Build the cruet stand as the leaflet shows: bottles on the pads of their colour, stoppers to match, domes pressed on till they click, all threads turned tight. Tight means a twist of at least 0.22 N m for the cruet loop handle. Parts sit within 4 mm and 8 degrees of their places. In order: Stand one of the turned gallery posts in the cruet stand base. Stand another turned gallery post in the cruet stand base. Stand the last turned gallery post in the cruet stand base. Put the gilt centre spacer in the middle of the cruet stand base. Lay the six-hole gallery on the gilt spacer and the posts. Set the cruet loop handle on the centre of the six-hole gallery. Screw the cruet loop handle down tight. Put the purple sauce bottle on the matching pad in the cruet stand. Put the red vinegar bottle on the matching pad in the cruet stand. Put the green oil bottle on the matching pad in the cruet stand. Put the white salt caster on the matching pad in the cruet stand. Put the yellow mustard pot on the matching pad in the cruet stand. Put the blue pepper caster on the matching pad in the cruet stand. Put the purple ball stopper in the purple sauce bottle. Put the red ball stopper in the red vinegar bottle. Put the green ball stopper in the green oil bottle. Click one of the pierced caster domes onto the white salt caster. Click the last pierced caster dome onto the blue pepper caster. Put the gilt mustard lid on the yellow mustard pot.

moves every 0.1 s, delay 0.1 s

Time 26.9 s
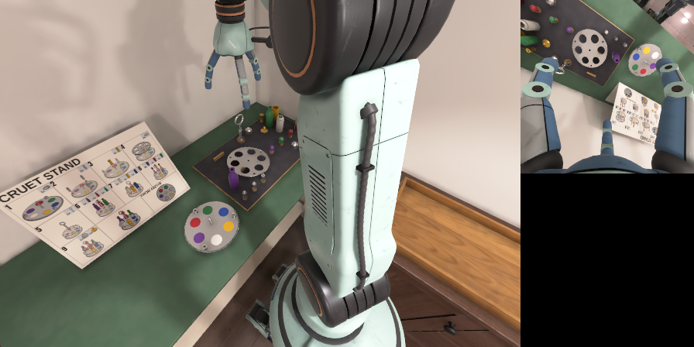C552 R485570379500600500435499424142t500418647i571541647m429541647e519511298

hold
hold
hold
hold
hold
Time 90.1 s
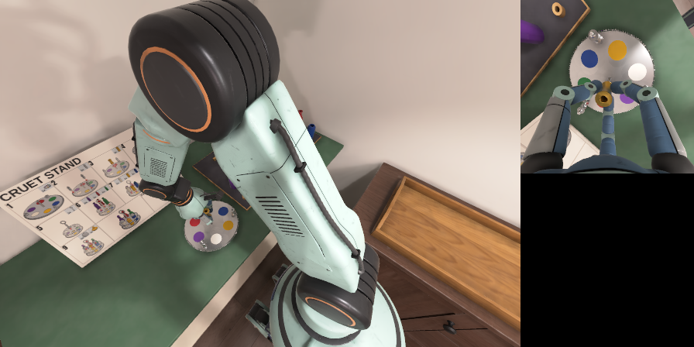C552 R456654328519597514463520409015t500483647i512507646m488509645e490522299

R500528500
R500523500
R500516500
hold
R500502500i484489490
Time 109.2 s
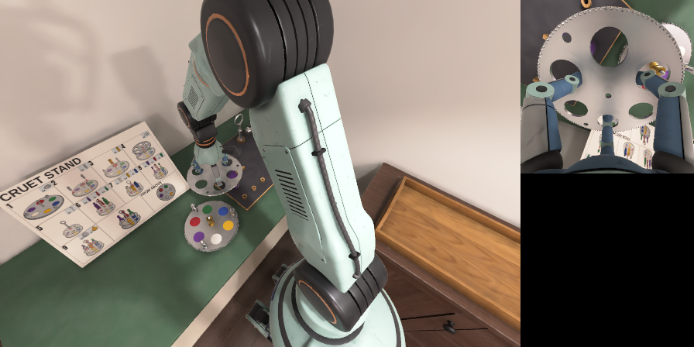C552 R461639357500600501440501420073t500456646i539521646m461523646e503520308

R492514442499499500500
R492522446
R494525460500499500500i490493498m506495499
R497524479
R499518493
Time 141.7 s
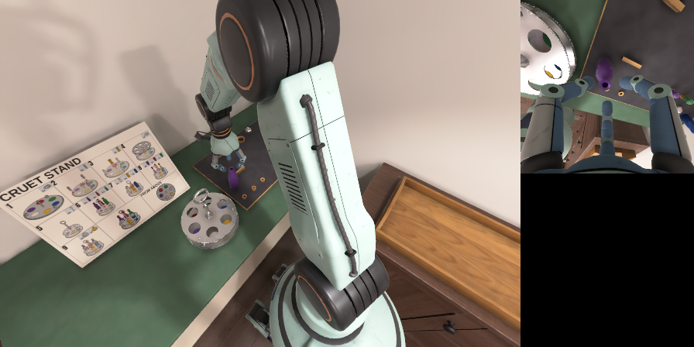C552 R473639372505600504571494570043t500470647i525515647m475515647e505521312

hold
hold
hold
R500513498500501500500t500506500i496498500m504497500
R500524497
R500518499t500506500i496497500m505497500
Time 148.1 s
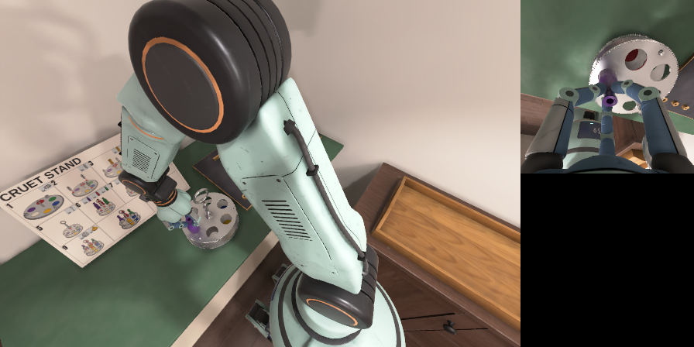C552 R444647319507600503572493569015t500489646i513508646m482510648e493519295

Rt500479500i515509500m487508498
Rt500480501i515509501m489507499
Rt500486501i509505501m494504499
hold
hold
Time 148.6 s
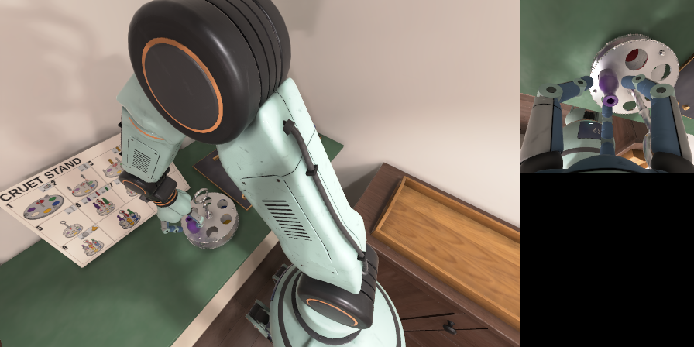C552 R445647319507600503572493569049t500468647i527516647m472516647e493520295

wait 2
R500498500
R499490500
R499480500
R499473499
R499467499500499499500
R500456501501498499500
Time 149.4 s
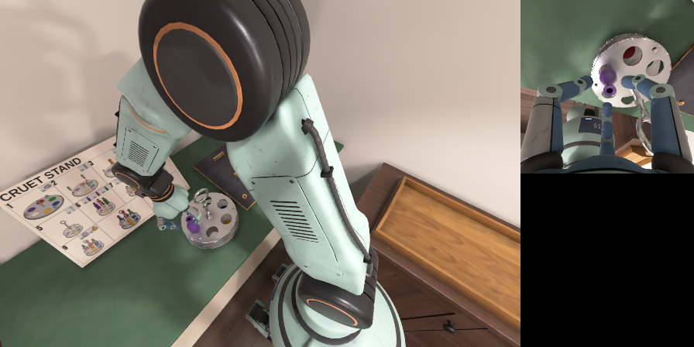C552 R444639319507600503572493569049t500468647i527516647m472516647e497517293

R502446504501497499500
R510445513501496499500
R519450524501495498500
R528469537501494498500
R534487547501494498500
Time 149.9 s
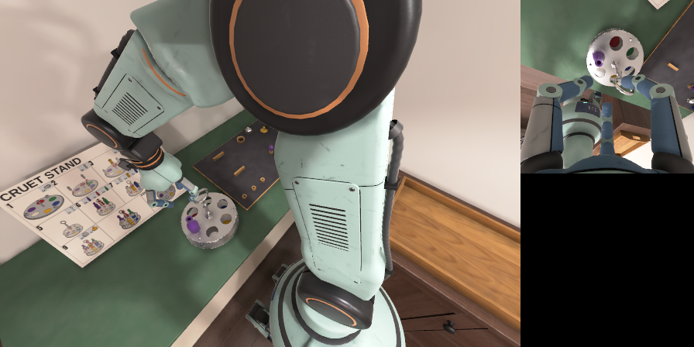C552 R448613324508600505567491574049t500468647i527516647m472516647e512510287

R537501551501494498500
R537508550501493498500
R538510550502493497500
R538511551502494497500
R538511552502494498500
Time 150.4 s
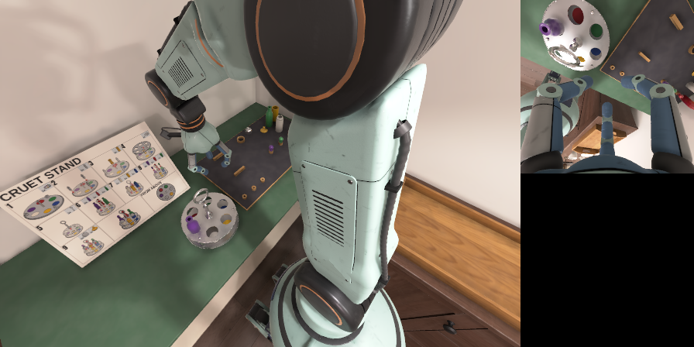C552 R468611351510599508557488581049t500468647i527516647m472516647e515510291

R539512552502494498500
R538511551502494498500
R538511552502494498500
R538511551502493498500
R538512551502493498500
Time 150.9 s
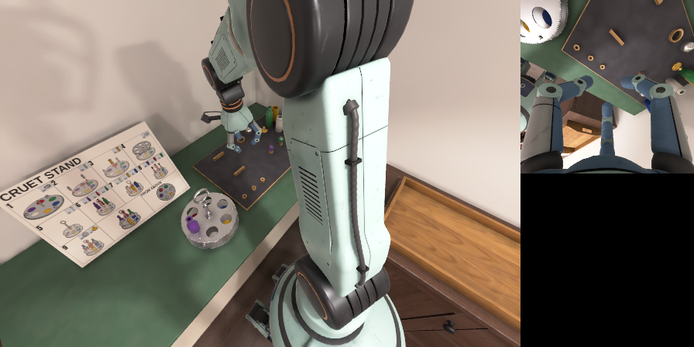C552 R488617379512599511547485587049t500468647i527516647m472516647e514514304

R538512552502494498500
R538511551502494498500
R539512552502494497500
R539512552502494497500
R539512552502494498500
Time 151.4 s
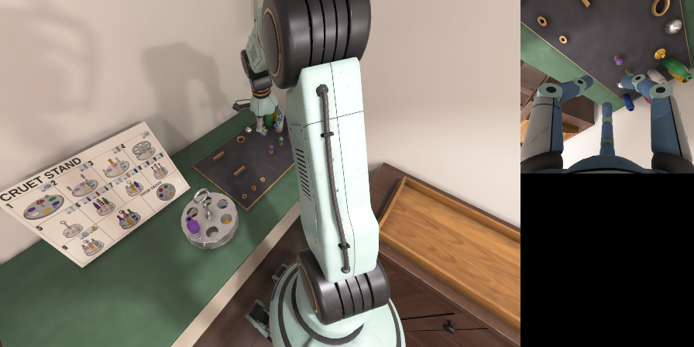C552 R508622407513598514536482592049t500468647i527516647m472516647e516523322

R539512551502494498500
R539512551502493498500
R539512552502493498500
R538512552502494497500
R536513548502494497500
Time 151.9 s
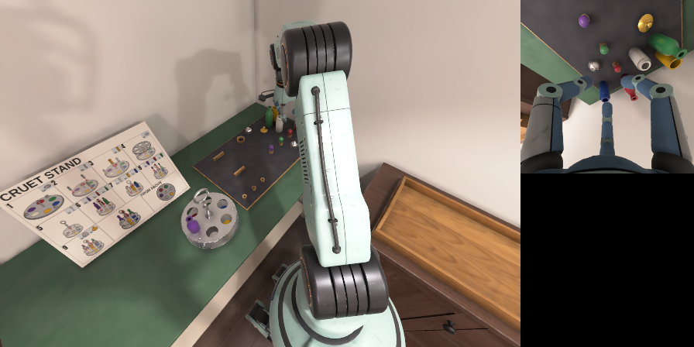C552 R529627436514597518524479595049t500468647i527516647m472516647e524539343

R535516545502494498500
R531518541502495498500
R522520530502497498500
R513519517502498499500
R506513508
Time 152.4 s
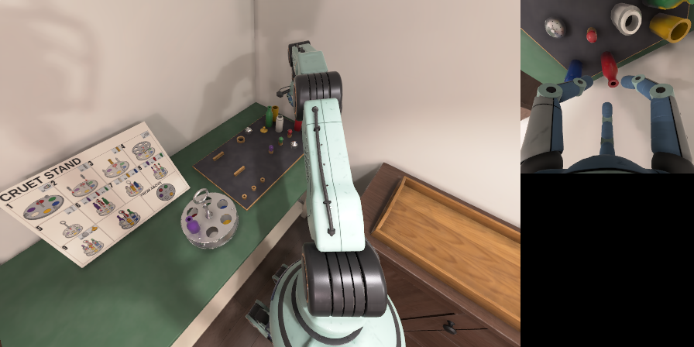C552 R545635458516596521514477596049t500468647i527516647m472516647e533566359

R502506504501499499500
hold
R500501501
hold
hold
R500507503500500501500t500506500i496497500m505497500
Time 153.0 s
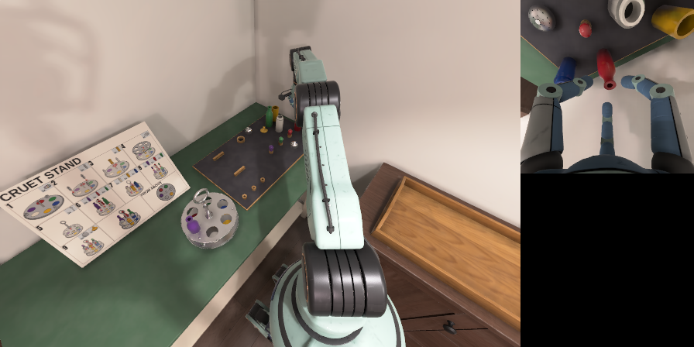C552 R547639461517596522512476596049t500468647i527516647m472516647e535570360

R500515506
R502518506t500506500i496497500m505497500
R502516505t500506500i495498500m505497500
R501509502t500506500i495498500m505497500
Rt500506500i495498500m505497500
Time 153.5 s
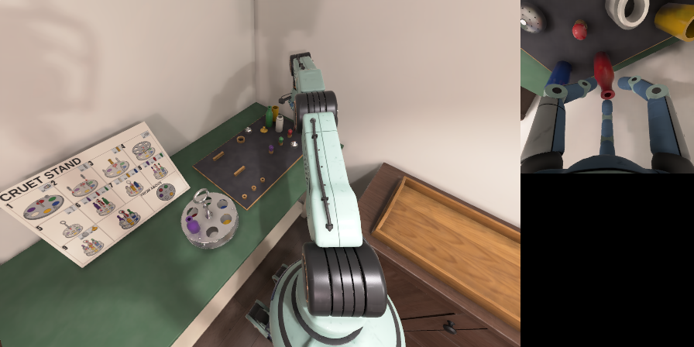C552 R548645463516596522513476596035t500475647i523513647m477513647e536579363

Rt500506500i496497500m505497500
Rt500506500i496497500m505497500
Rt500506500i496497500m505497500
Rt500503500i495497500m501499500
Rt500500499i495498500
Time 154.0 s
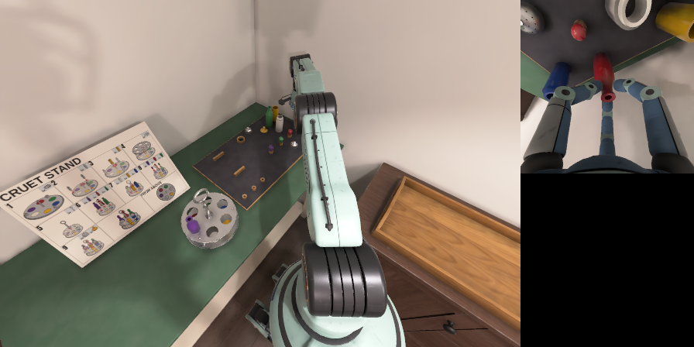C552 R548646463516596522513476596020t500484647i516509647m484510647e536579363

Rt500503499i499499500m503498499
Rt500509496i492496495m512493494
R500498500t500514494i487492492m517490491
R500487499i486492492m517490491
R498473495499500500500t500513494m515490492
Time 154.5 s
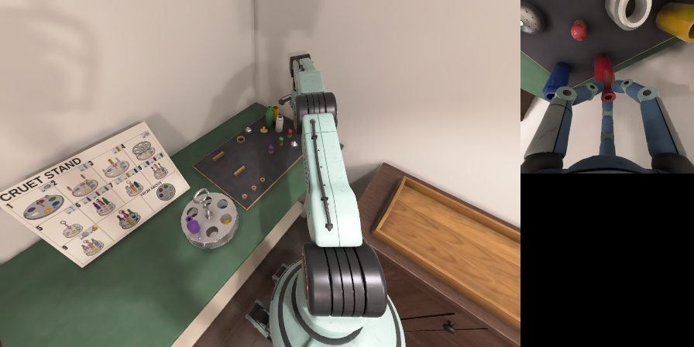C552 R548646463516596522513476596016t500486647i514508646m485509647e536579363

R489461485
R479457476499500501500t500514493i484491491m516489491
R469466464t500516492i483490489m518488489
R462481456498500501500t500517491i481489488m520487487
R460491452498500501500
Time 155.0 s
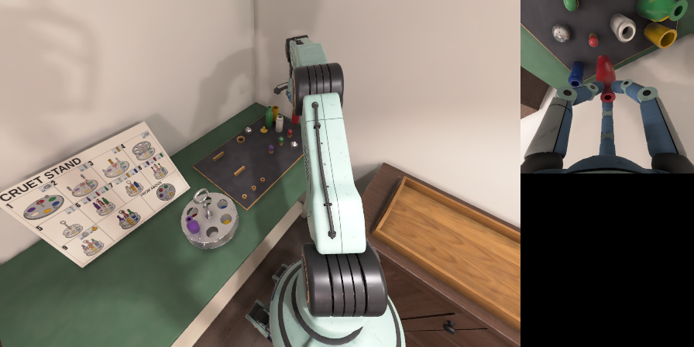C552 R539628452515597521513477596015t500486647i513508646m486509647e530554353

R458497450498500501500
R458498451498500501500
R458498451497500501500
R459499451497500502500
R459499451
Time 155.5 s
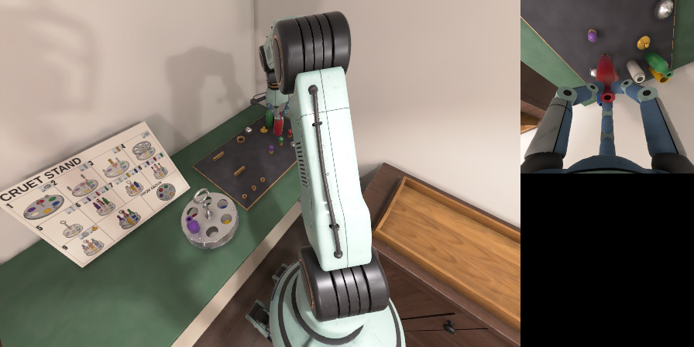C552 R516625425514597519513479597014t500486647i513508646m486509647e519532334

R457498450498500501500
R458498452497500501500
R458499451i482488489
R458499450498500501500
R459498452498500502500
